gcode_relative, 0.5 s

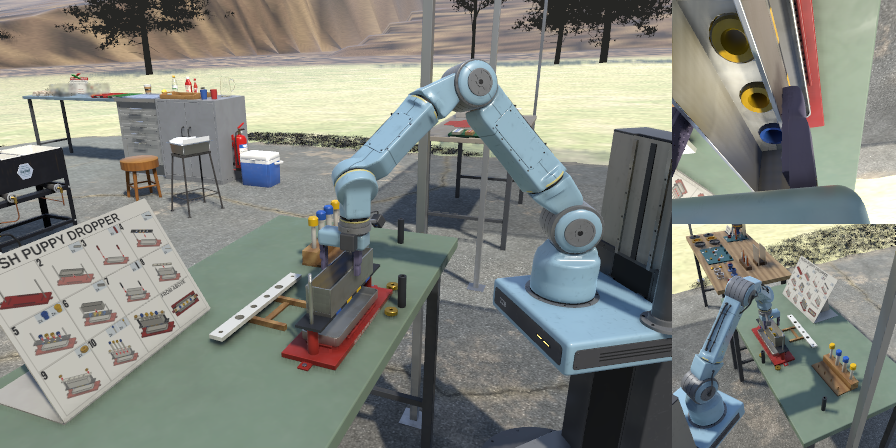R 580 20 135, 0 -1 -100, -82 57 -1, 66. Camera 798 1012 596, -17 -93 -33, -98 19 -2

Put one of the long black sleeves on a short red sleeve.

G91 G1 X-15.7 Y-25.9 Z54.6 A-0.7 B0.7 C0.0 S65.8
